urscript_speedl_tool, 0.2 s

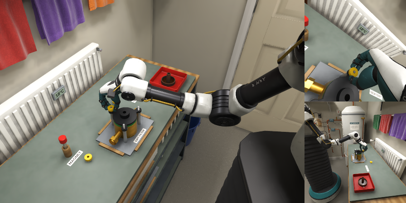R -150 630 652, 0 100 -1, -87 1 50, 19, tips 15 31 124, 24 65 125, 6 65 125, -9 40 59, -21 39 54. Base. Camera 756, 1 67 74, 100 -2 0

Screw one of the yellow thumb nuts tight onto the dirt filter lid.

speedl(in_tool([0.002, -0.003, 0.001, -0.01, -0.02, 1.21]), a=5)
rq_move(244)
set_thumb([0.000, 0.000, 0.000])
set_index([0.000, 0.000, 0.000])
set_middle([0.000, 0.000, 0.000])
set_ring([0.000, 0.000, 0.000])
set_little([-0.001, 0.005, -0.007])
set_base([0.000, 0.000, 0.00])
